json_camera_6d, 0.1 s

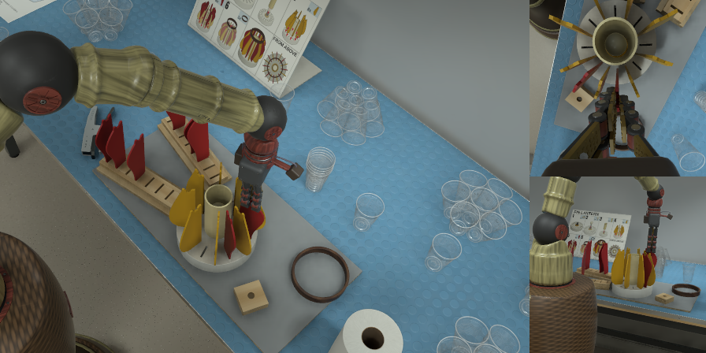R -27 54 1229, -10 58 81, 39 -72 57, 3. Base. Camera 2096, 9 -58 -81
{"arm": {"position": [-0.027, 0.054, 1.229], "rotation": [-0.916, -0.371, 0.156, 0.390, -0.723, 0.570], "gripper": 0.003}, "base": [0.000, 0.000, 0.000]}

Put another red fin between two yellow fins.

{"arm": {"position": [-0.028, 0.057, 1.233], "rotation": [-0.915, -0.371, 0.155, 0.390, -0.723, 0.570], "gripper": 0.000}, "base": [0.000, 0.000, 0.000]}
